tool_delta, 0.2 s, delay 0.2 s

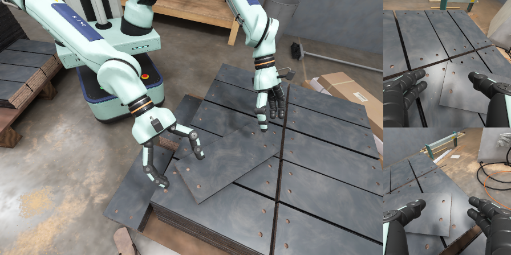R 6 454 197, 55 65 -53, -80 23 -55, 97, tips 0 -61 177, 15 59 178, -15 60 178. L 313 454 383, 30 76 -58, -68 -25 -69, 97, tips 0 61 177, 15 -59 178, -15 -59 178. Camera 881, 6 81 59, 100 -8 0

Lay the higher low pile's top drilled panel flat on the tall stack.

R497502415500499500533t500482500i500518500m500518500 L485490417500499500534t500518500i500482500m500482500
